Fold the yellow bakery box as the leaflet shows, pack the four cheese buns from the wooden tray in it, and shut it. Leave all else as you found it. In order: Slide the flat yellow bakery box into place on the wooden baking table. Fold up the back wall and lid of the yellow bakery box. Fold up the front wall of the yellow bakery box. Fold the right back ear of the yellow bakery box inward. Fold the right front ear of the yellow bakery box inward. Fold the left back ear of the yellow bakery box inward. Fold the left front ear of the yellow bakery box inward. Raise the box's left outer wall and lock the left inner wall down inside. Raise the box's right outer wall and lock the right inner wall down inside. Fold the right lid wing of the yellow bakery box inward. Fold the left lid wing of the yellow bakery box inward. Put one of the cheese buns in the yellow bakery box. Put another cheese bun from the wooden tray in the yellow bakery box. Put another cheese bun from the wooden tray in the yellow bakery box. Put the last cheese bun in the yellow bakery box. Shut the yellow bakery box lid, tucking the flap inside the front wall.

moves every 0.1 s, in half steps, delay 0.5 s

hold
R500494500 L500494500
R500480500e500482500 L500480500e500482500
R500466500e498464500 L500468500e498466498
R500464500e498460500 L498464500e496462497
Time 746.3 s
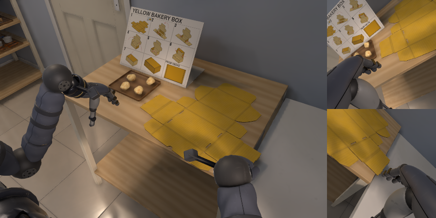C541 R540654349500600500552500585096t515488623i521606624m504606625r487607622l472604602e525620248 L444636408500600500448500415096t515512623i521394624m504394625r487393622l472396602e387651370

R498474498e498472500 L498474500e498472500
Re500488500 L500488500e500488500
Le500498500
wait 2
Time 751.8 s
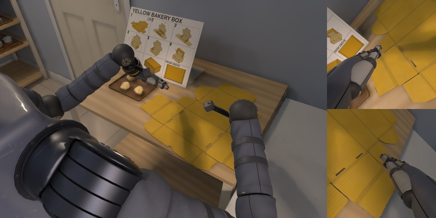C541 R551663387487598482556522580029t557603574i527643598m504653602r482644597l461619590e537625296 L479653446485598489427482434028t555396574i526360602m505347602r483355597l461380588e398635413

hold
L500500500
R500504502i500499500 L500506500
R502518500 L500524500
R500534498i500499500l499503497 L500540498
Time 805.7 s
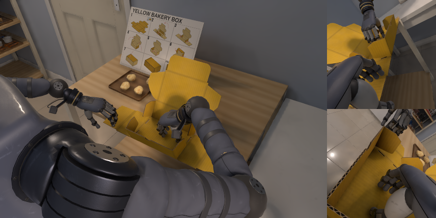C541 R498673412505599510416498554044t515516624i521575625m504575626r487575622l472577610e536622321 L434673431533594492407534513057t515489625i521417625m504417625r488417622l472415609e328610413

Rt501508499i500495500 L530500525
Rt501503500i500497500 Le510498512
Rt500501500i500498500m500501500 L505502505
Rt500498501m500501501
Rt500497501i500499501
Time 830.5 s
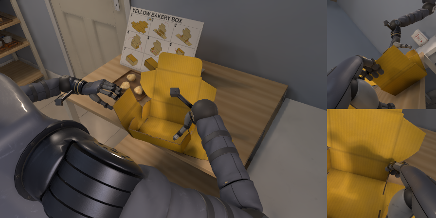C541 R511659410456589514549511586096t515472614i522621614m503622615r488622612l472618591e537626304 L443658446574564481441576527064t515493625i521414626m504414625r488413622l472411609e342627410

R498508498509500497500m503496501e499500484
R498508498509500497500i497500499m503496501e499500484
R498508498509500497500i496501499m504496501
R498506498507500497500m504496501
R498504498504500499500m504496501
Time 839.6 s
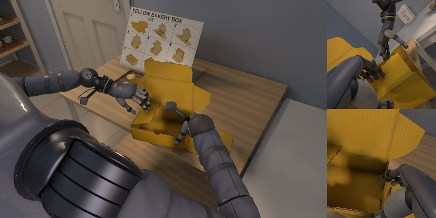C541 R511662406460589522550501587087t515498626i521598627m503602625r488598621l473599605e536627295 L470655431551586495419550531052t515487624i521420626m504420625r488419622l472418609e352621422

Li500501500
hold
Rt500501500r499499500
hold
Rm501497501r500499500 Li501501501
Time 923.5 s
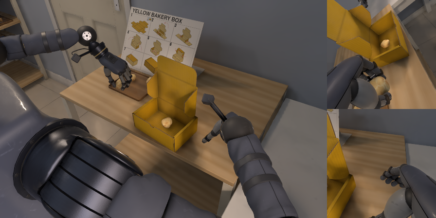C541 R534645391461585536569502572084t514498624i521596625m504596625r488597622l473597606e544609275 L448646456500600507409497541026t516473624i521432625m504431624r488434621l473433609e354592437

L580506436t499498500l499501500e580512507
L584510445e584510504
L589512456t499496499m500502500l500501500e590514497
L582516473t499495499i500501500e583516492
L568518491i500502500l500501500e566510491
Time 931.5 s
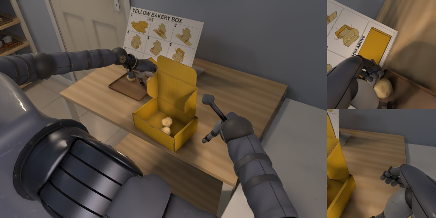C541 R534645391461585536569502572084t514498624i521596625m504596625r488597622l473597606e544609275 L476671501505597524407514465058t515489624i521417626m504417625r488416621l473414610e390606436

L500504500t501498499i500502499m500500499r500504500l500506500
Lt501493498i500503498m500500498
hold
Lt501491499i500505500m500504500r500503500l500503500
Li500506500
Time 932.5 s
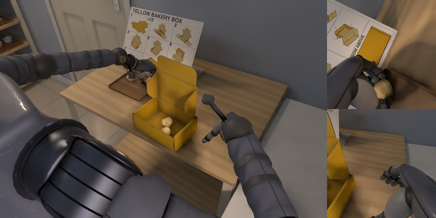C541 R534645391461585536569502572084t514498624i521596625m504596625r488597622l473597606e544609275 L476672501505597524407514465037t514480624i521428626m504429626r488434622l473433609e390607436

L498440500e475468516
L495416493500498500500t501494499i500504499e464458520
L490408478498496500500e454460519
L480426452494494499500e438472510
L468454428490492498500t500493499e427484502
L460476414488490500500t500492499e428492496
L457486409488488500500t500491499i500505499e433500491
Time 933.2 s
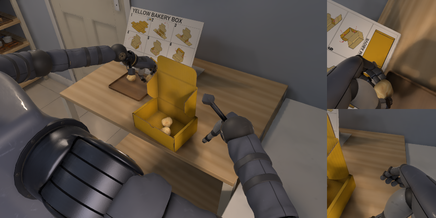C541 R534645391461585536569502572084t514498624i521596625m504596625r488597622l473597606e544609275 L476665501505597524407514465037t514481624i521429626m504429626r488436622l473434609e388603438

L457490406488488500500e435502487
L459492406488488500500t500492499e443496488
L459492406488488500500i499505499
L459494406488488500500
L465494405488490500500
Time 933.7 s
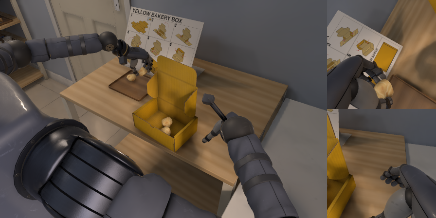C541 R534645391461585536569502572084t514498624i521596625m504596625r488597622l473597606e544609275 L469649486504598519410512458037t515481624i521429626m504429625r488436622l473434609e370597440

L476494403490490500500
L500498403489492502500
L528500405491494503500
L555502416496496501500e571528512
L572504425498498500500
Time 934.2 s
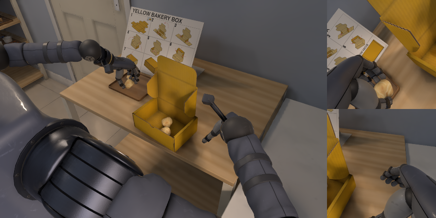C541 R534645391461585536569502572084t514498624i521596625m504596625r488597622l473597606e544609275 L458646460504599510416508446037t515480624i521429626m504429626r488436622l473434609e355596436

L578504432
L580506436t500494499
L583508441t500495499i500504499
L588508448t500494499e606518486
L593512465e600510483
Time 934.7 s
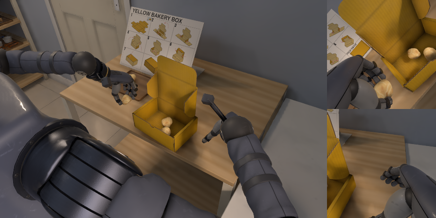C541 R534645391461585536569502572084t514498624i521596625m504596625r488597622l473597606e544609275 L461645434503600503420504440037t515480624i521429626m504429626r488436622l473434609e360602436

L594514482e593508477
L584514494t500492499e575504478
L565510501i500505499
L534506502t500491499
L510502502m501503499
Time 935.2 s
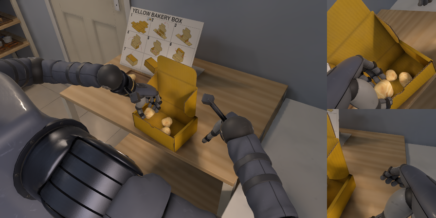C541 R534645391461585536569502572084t514498624i521596625m504596625r488597622l473597606e544609275 L484647417503600502420504440037t514481624i521429626m504429625r488436622l473434609e389610435

Lt500493499
L498500500t500495499i500504499m500502499
hold
Lt500494499
L502514502
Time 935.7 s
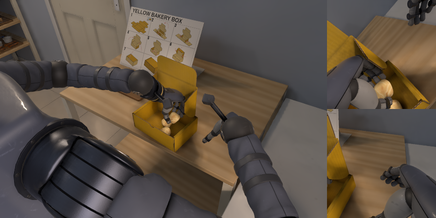C541 R535645391461585536569502572084t514498624i521596625m504596625r488597622l473597606e544609275 L503650415502600502420503440037t514481624i521429626m504429625r488436622l473434609e407611430

L505538507
L507556507
L507566507
L503562505
L502548502e497514491
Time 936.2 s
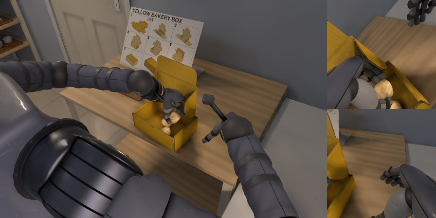C541 R534645391461585536569502572084t514498624i521596625m504596625r488597622l473597606e544609275 L504650415503600502420504440037t514481624i521429625m504429625r488436622l473434609e407611429

L500536502
L500532500
L500524500t500497500i500502500m500501500
Lt501500500i500501500m500501500
L498502500t500502500i500498500m500498500r500498500l500498500
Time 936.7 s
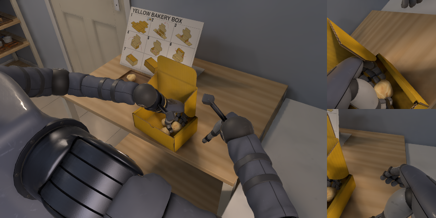C541 R534645391461585536569502572084t514498624i521596625m504596625r488597622l473597606e544609275 L505664416503600502420503440037t514481624i521429625m504429625r488436622l473434609e407617426

Lt500503500i500497500m500497500r500497500l500497500
Lt500504500i500496500m500496500r500495500l500495500
Lt500504500i500494500m500493500r500490500l500490500
L500500500t500502500i500495500r500489500l500488500
Lr500491500l500490500
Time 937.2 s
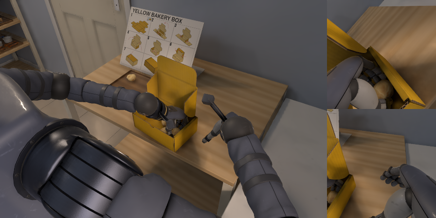C541 R534645391461585536569502572084t514498624i521596625m504596625r488597622l473597606e544609275 L505672417503600502420504440038t514482624i521429626m504429625r488436622l473434609e406619424

Lt501500500r500495500
hold
hold
hold
L500468500
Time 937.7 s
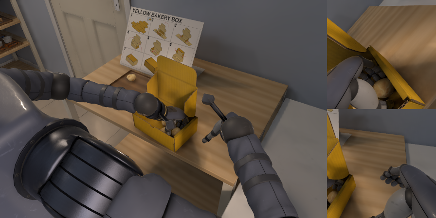C541 R534645391461585536569502572084t514498624i521596625m504596625r488597622l473597606e544609275 L505672417503600502420504440050t514486624i521422625m504422625r488425622l473423610e406620424

L498434500
L491410494e502464525
L478406488e495462528
L449424491e469472529
L417452496t500503500i500496500m500496500r500496500l500496500
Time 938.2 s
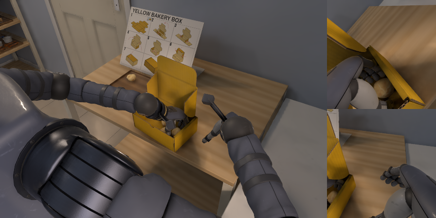C541 R534645391461585536569502572084t514498624i521596625m504596625r488597622l473597606e544609275 L505672417503600502420504440051t515486624i521421625m504421625r488420622l473418610e406620424

L403470510500500502500
L400482526502500502500
L404490542503498505500
L412492554505498507500e404470518
L415494561505500507500e405464512
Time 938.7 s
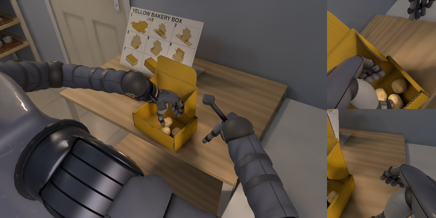C541 R535645391461585536569502572084t514498624i521596625m504596625r488597622l473597606e544609275 L497650415503600503420504440051t515486624i521421625m504421625r488420622l473418610e403612431

L418494565505500505500e404466504
L423496572505498505500e411466497
L432498580505498505500e422464495
L448500589505498505500
L463502597505498505500
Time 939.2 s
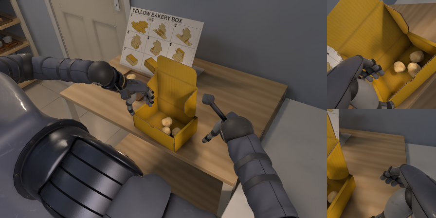C541 R534645391461585536569502572084t514498624i521596625m504596625r488597622l473597606e544609275 L471645425500600506421504439057t515489624i521417625m504417625r488417622l473414610e378607436

L479506602505498505500
L492508604506498503500
L500508606506500503500
L504508606506500503500
L507510605506498503500e531494511
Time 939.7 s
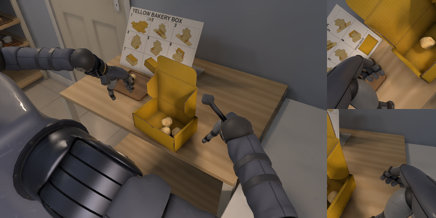C541 R534645391461585536569502572084t514498624i521596625m504596625r488597622l473597606e544609275 L452645448496599511421503438057t515489624i521417625m504417625r488417622l473414610e355598436

L507510605504498503500e536494512
L507508605504500503500e541498511
L507512603506500503500e547500510
L507516601506498503500e557502510
L507526592506498503500e562506506
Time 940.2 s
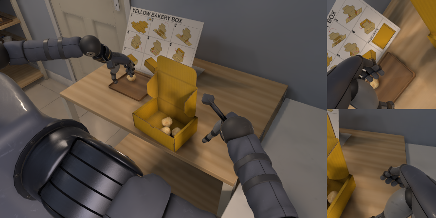C541 R534645391461585536569502572084t514498624i521596625m504596625r488597622l473597606e544609275 L451647474492599515422503438057t515489624i521417625m504417625r488417622l473414610e356595437

L504544558
L503556521
L500540502
hold
hold
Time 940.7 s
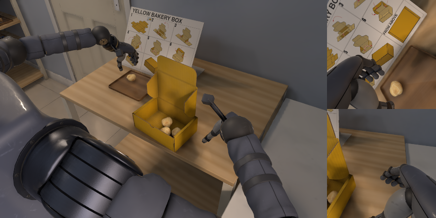C541 R534645391461585536569502572084t514498624i521596625m504596625r488597622l473597606e544609275 L452651506489598518422503437057t515489624i521417625m504417625r488416622l473414610e369595440

hold
L500522498
L500542498
L502546498
L502538500
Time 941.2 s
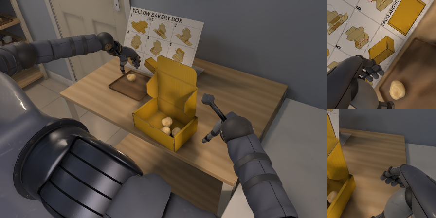C541 R534645391461585536569502572084t514498624i521596625m504596625r488597622l473597606e544609275 L452660511488597519422503437057t515489624i521417625m504417625r488416622l473414610e376598440

L500534500
L500526500
L500514500
L500504500
hold
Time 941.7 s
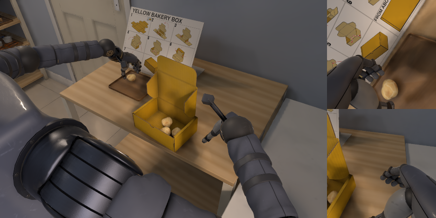C541 R534645391461585536569502572084t514498624i521596625m504596625r488597622l473597606e544609275 L453668511488597519422503437057t515489624i521417625m504417625r488416622l473414610e378601439

Lt500495500i500504500m500504500r500504500l500503500
Lt500487500i500512500m500512500r500512500l500511500
Li500512500m500512500r500512500
Lt500489500i500512500m500512500r500512500l500509499
Lt500500499i499500500m500499500r500504500
Lt501495498i499501499
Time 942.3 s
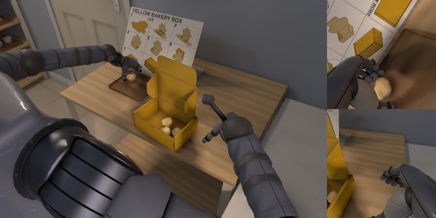C541 R534645391461585536569502572084t514498624i521596625m504596625r488597622l473597606e544609275 L453672511488597519422503437057t515489624i521417625m504417625r488417622l473414610e380604438

Lt501493499
Lt500492499i500505499m501503499r500502500l499504500
Lt499497500
Lt499500500r500503500
Lt500499500m500502500
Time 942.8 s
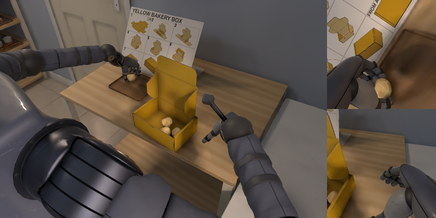C541 R534645391461585536569502572084t514498624i521596625m504596625r488597622l473597606e544609275 L453672511488597519422503437039t515481625i521427626m504427626r488431622l473427609e380604438

L500494500t500497500
L500470500t500496500l500501500
L500442500m500502500r500501500
L499418492t500495499i500503500l500501500e469462513
L499410480i500503500m500503500r500502500l500502500e463458512
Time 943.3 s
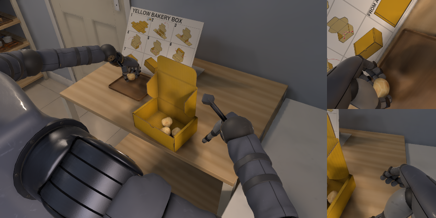C541 R534645391461585536569502572084t514498624i521596625m504596625r488597622l473597606e544609275 L453672511488597519422503437034t515478624i521430625m504427625r488433622l472431609e380604438

L496428451t500496499
L497450424t500496499i500503499m500503499
L495472408500498500500t500496499i500503499m500503499r500501500l500501500
L494486402r500498500l500498500
L495494398498498500500
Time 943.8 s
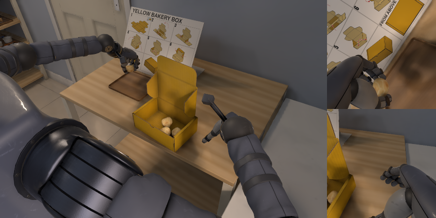C541 R534645391461585536569502572084t514498624i521596625m504596625r488597622l473597606e544609275 L453658510489597520422504437031t515475624i521431625m504428626r488435622l472432609e376599440

L497494398t500498500i500501500
L497494400m500501500e479500494
L497492400498498502500i500501500e484496497
L497492398t500499500m500501500r500504500l500504500
L499494398i500502500
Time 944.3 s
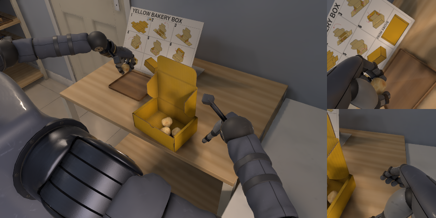C541 R534645391461585536569502572084t514498624i521596625m504596625r488597622l473597606e544609275 L451648487489597520423504436021t515470623i521435624m504432625r488435622l472433609e362595439

L509496400t500499500m500501500r500504500l500504500
L523498402500498500500t500498500m500502500
L540500409
L554502418r500501500l500501500
L569504429m500502500r500499500l500499500e597526502
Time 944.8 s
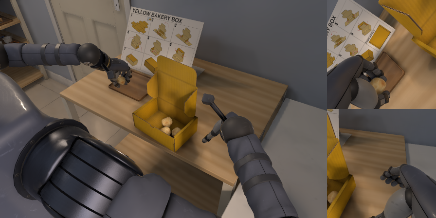C541 R534645391461585536569502572084t514498624i521596625m504596625r488597622l473597606e544609275 L450646459488597520424504435019t515469623i521436624m504433625r488436622l472434609e357596437

L579508440t500501501i500499501m500501500r500495500l500495500e602522499
L584512461
L582518481t500502501
L567518511i500499500
L546516530t500501500m500499500
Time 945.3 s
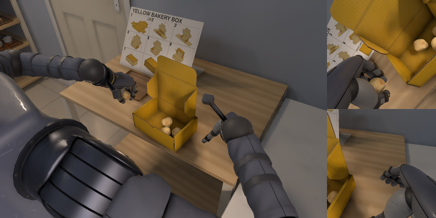C541 R534645391461585536569502572084t514498624i521596625m504596625r488597622l473597606e544609275 L458645436488597520425504434016t515467623i521437624m504435625r488439622l472437609e369603437

L522510526t500501500
Li500499500
Lt500501500
Lt500501500
L500504500
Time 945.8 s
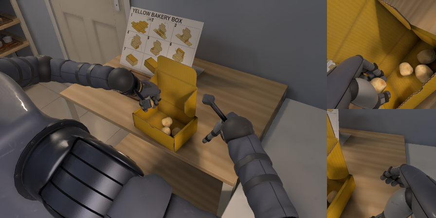C541 R535645391461585536569502572084t514498624i521596625m504596625r488597622l473597606e544609275 L480649428487597519425503434018t515469624i521436625m504435625r488434622l472432609e393608435

L502526502t500501500
L504552503e497516491
L504562503e498518489
L502560502e498522488
L500554500e498520489
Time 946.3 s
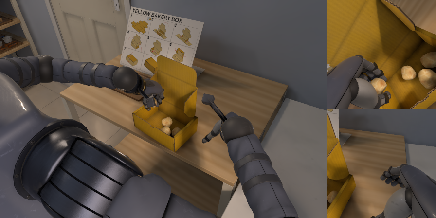C541 R534645391461585536569502572084t514498624i521596625m504596625r488597622l473597606e544609275 L483651431488597519425504434021t515470624i521435625m504434625r488434622l472432609e394609435

L500544500
L500536500
L500532500
L500520500t500503500i500496500m500497500r500496500l500496501
Lt500511500i500489500m500490500r500489500l500490501
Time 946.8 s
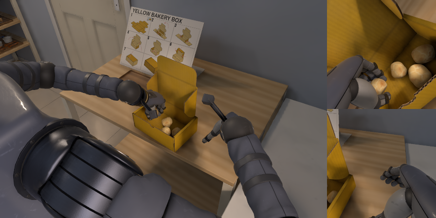C541 R534645391461585536569502572084t514498624i521596625m504596625r488597622l473597606e544609275 L484665432488597519425503434022t515471624i521435625m504434625r488434622l472432609e394613432

Lt500515500i500486500m500486500r500486500l501489500
Lt500514500i500489500m500489500r500489500l500490499
Lt500511500l500494499
hold
Lt501504500
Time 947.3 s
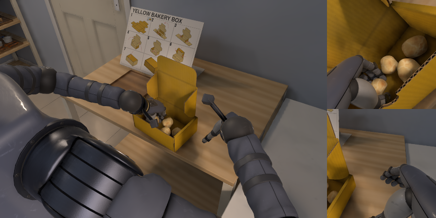C541 R534645391461585536569502572084t514498624i521596625m504596625r488597622l473597606e544609275 L484673432488597519425504434025t515473624i521433625m504432625r488432622l472429610e394617430

hold
hold
Lt501500500
hold
Lt500499501
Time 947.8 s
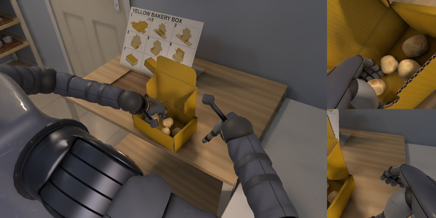C541 R534645391461585536569502572084t514498624i521596625m504596625r488597622l473597606e544609275 L484673432488597519425504434055t515490624i521420625m504419625r488419622l473417609e394617430

Lt500498501
hold
Lt500497500
hold
hold
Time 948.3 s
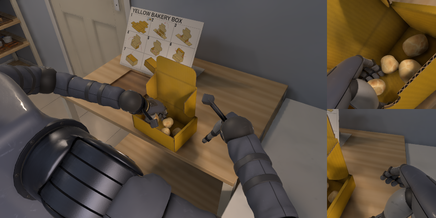C541 R534645391461585536569502572084t514498624i521596625m504596625r488597622l473597606e544609275 L484673432488597519425504434056t515490624i521420625m504419625r488419622l473417609e394617430

Lt500498500
Lt501498500
hold
hold
L500496500
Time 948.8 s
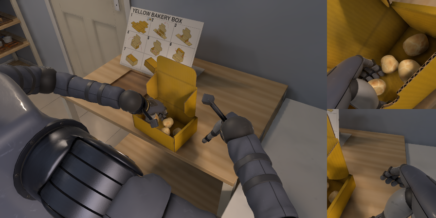C541 R534645391461585536569502572084t514498624i521596625m504596625r488597622l473597606e544609275 L484673432488597519425503434054t515488625i521420625m504419625r488419622l473417609e394617430

L500472500t501499499
L500442502
L498418498t500501500
L497406491498500500500t499505500i500496500m500496500r500496500l500496500e505462521
L500406478495502495500t499513500i500488500m500488500r500488500l500491499e505464519
L506410463490504488500t500520500i500480500m500480500r500481500l500486497e504474513
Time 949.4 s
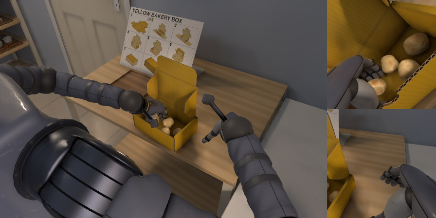C541 R534645391461585536569502572084t514498624i521596625m504596625r488597622l473597606e544609275 L484673432488597519425503434052t515487625i521420625m504419625r488419622l473417609e394617430

L511418449486506485500t500521499i500479498m500478499r500478499l500485494e507482507
L515420446485508483500t500502500i500500499m500499500r500500499l500498500e511486504
L520418453485508483500t500501500i500499500m500499500r500499499l500497499e515484505
R498502502 L524414466484506487500t500507497i500492497m500492498r500492498l500494496e523476506
R484504513 L528410489487504494500t500516493i500483494m500483495r500484495l500487492e533464508
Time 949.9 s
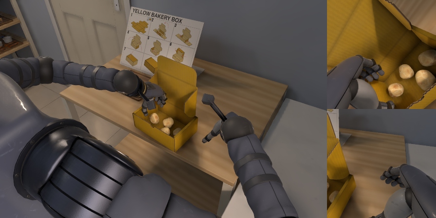C541 R534645391461585536569502572084t514498624i521596625m504596625r488597622l473597606e544609275 L484651430490598518424504435062t515491624i521414625m504414625r488414622l472412609e394609435

R467510529 L531410509490502498500r500487495e537454508
R452516543 L536414528491500503500i500494497l499492495
R443520549 L539422543493500505500t502503499
R438522552 L549442557495500503500t500501500
R441522551 L558464567496500501500
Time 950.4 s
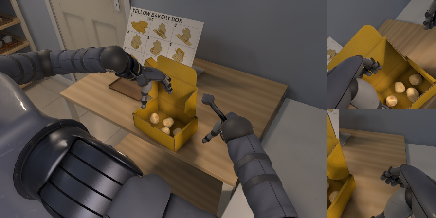C541 R534645391461585536569502572084t514498624i521596625m504596625r488597622l473597606e544609275 L489628416505600504421507439096t515508624i521397625m504398625r488397621l473400604e398603436

R453522541 L563482574
R467520529 L564496576
R481512515 L566502576
L564506576
L559520569
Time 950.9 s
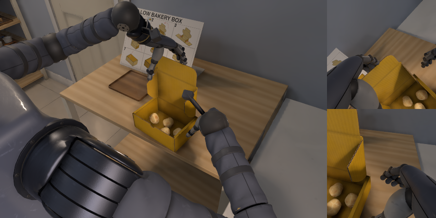C541 R523649401461585536569502572084t514498624i521596625m504596625r488597622l473597606e539622289 L498607423504600497420501439096t516521618i521386619m504385621r488384616l472388596e409590437

L551536559
L530552538e520504487
L510556514e498518498
L498538502e494522501
hold
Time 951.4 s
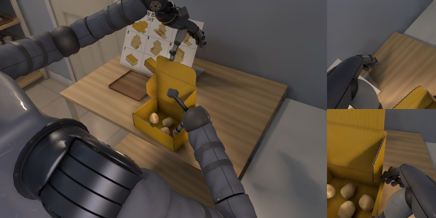C541 R513654409461585536569502572084t514498624i521596625m504596625r488597622l473597606e534628297 L516604443503600494420499440096t515521618i521386619m504385621r488384616l472387596e421584433

hold
hold
R498510500
R498522502 L496500497
R498528500 L479500478
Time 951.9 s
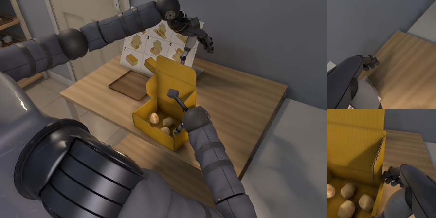C541 R513654409461585536569502572084t514498624i521596625m504596625r488597622l473597606e534628297 L525615454503600495420500440096t515521618i521386619m504385621r488384616l472387596e426586430

R500528498 L458500458
R496528497 L443506442
L436510434500500500500
Rt494503500i499500500 L437520430
Ri498500500 L439530431502500500500t500502499e449530512
